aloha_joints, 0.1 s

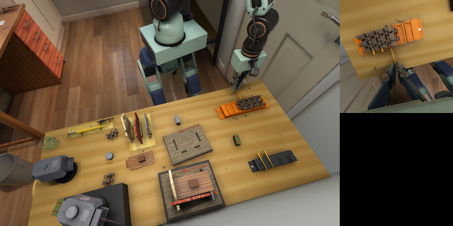R joints -29 23 -2 129 2 29 36, 356 163 47, -1 -1 -100, -20 -98 1, 7. Torso joints 350. Base. Camera 677 -258 619, -49 15 -86, 42 90 -8
[-0.503, 0.410, -0.043, 2.247, 0.033, 0.499, 0.634, 0.05, 0.350, 0.000, 0.000, 0.000]

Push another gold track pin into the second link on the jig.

[-0.475, 0.414, -0.032, 2.235, 0.048, 0.505, 0.604, 0.00, 0.350, 0.000, 0.000, 0.000]
